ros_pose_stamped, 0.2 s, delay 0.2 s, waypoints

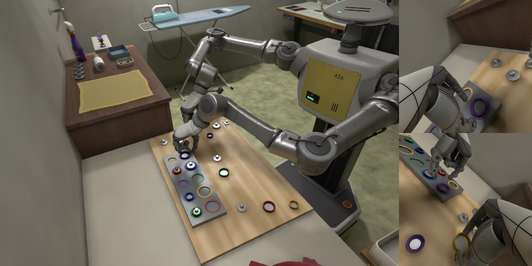R 591 -302 59, 0 0 -100, 100 9 0, 20, tips 14 25 134, 16 75 135, 7 47 76, -11 43 68. L 708 -160 73, 0 -1 -100, -87 49 -1, 21, tips 14 -25 134, 16 -78 135, 7 -47 80, -11 -44 70. Base. Camera 1003 483 713, -38 -68 -62, -84 53 -7
right_pose: {position: {x: 0.5909, y: -0.3023, z: 0.0591}, orientation: {x: -0.676, y: -0.737, z: -0.002, w: 0.001}}
right_gripper: {position: 0.0204}
right_thumb: {thumb_x: 0.0144, thumb_y: 0.0247, thumb_z: 0.1336}
right_index: {index_x: 0.0165, index_y: 0.0752, index_z: 0.1351}
right_middle: {middle_x: 0.0069, middle_y: 0.0473, middle_z: 0.0758}
right_ring: {ring_x: -0.0109, ring_y: 0.0433, ring_z: 0.0678}
left_pose: {position: {x: 0.7079, y: -0.1601, z: 0.0731}, orientation: {x: 0.504, y: -0.864, z: 0.003, w: 0.000}}
left_gripper: {position: 0.0211}
left_thumb: {thumb_x: 0.0144, thumb_y: -0.0250, thumb_z: 0.1341}
left_index: {index_x: 0.0164, index_y: -0.0778, index_z: 0.1353}
left_middle: {middle_x: 0.0068, middle_y: -0.0468, middle_z: 0.0797}
left_ring: {ring_x: -0.0105, ring_y: -0.0436, ring_z: 0.0704}
base: {forward: 0.0000, left: 0.0000, turn_left: 0.000}

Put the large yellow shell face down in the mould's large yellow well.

right_pose: {position: {x: 0.6145, y: -0.2463, z: 0.0791}, orientation: {x: -0.677, y: -0.736, z: 0.001, w: -0.004}}
right_gripper: {position: 0.0058}
right_thumb: {thumb_x: 0.0152, thumb_y: 0.0352, thumb_z: 0.1318}
right_index: {index_x: 0.0175, index_y: 0.0654, index_z: 0.1330}
right_middle: {middle_x: 0.0070, middle_y: 0.0474, middle_z: 0.0707}
right_ring: {ring_x: -0.0109, ring_y: 0.0443, ring_z: 0.0627}
left_pose: {position: {x: 0.6947, y: -0.0689, z: 0.0831}, orientation: {x: 0.495, y: -0.869, z: 0.002, w: 0.002}}
left_gripper: {position: 0.0141}
left_thumb: {thumb_x: 0.0148, thumb_y: -0.0301, thumb_z: 0.1341}
left_index: {index_x: 0.0165, index_y: -0.0713, index_z: 0.1348}
left_middle: {middle_x: 0.0064, middle_y: -0.0469, middle_z: 0.0805}
left_ring: {ring_x: -0.0106, ring_y: -0.0436, ring_z: 0.0711}
base: {forward: -0.0008, left: 0.0010, turn_left: 0.001}
